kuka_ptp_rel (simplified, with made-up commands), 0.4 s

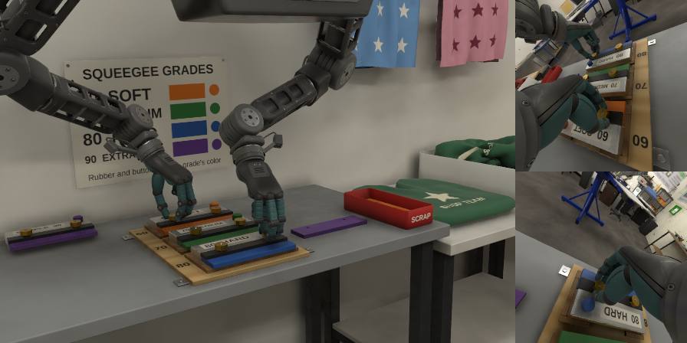R joints 42 24 -114 112 66 -60 -74, 51 -19 902, 1 1 -100, -97 25 -1, 21, tips 15 28 124, 24 64 125, 7 65 125, -10 40 66. L joints 47 33 -93 93 90 -66 -96, 289 69 900, 1 0 -100, 86 52 1, 17, tips 15 -30 124, 24 -62 125, 6 -63 124, -10 -42 56. Torso joints 576. Base. Camera -773 578 1236, 80 -56 -21, -58 -82 -3

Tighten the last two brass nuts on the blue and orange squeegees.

R: PTP_REL {A1 -3.09, A2 5.65, A3 2.30, A4 3.07, A5 -5.90, A6 5.73, A7 9.95}
R: GRIP(3.6)
R: SET_thumb({thumb_x 0.8, thumb_y 6.3, thumb_z -1.2})
R: SET_index({index_x -0.4, index_y -2.0, index_z -0.5})
R: SET_middle({middle_x -0.5, middle_y -2.2, middle_z -1.1})
R: SET_ring({ring_x 0.0, ring_y 0.2, ring_z -1.4})
L: PTP_REL {A1 -1.55, A2 4.02, A3 1.00, A4 3.35, A5 -0.44, A6 7.76, A7 9.54}
L: GRIP(22.0)
L: SET_thumb({thumb_x 0.2, thumb_y 12.3, thumb_z 2.5})
L: SET_index({index_x 1.5, index_y -7.8, index_z 1.3})
L: SET_middle({middle_x 0.0, middle_y -6.4, middle_z 1.6})
